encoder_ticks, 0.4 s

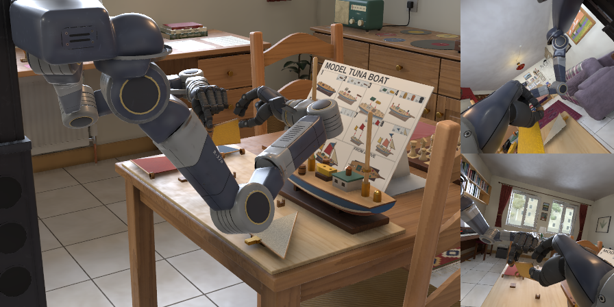R joints 14 41 -33 72 105 -82 -46, 462 53 221, -37 71 -60, 26 70 67, 17, tips 15 32 124, 23 64 125, 7 63 125, -10 40 66, -21 39 59. L joints 57 52 -74 80 137 -90 -84, 402 102 200, -20 -74 -64, 17 62 -77, 0, tips 15 -40 124, 16 -55 125, 6 -44 66, -10 -41 59, -21 -41 53. Torso joints 523. Base. Camera -359 -1230 651, 50 81 -32, 85 -52 -1
2213,2514,1677,2871,3240,1117,1527,17,15,32,124,23,64,125,7,63,125,-10,40,66,-21,39,59,2693,2641,1202,2957,3603,1026,1087,0,15,-40,124,16,-55,125,6,-44,66,-10,-41,59,-21,-41,53,523,0,0,2048

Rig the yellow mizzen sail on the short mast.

2195,2487,1669,2880,3226,1141,1512,9,15,35,123,23,62,124,6,60,124,-10,40,65,-21,39,58,2693,2641,1202,2956,3603,1027,1087,0,15,-46,123,17,-49,123,6,-44,66,-10,-41,59,-21,-41,53,523,0,0,2048
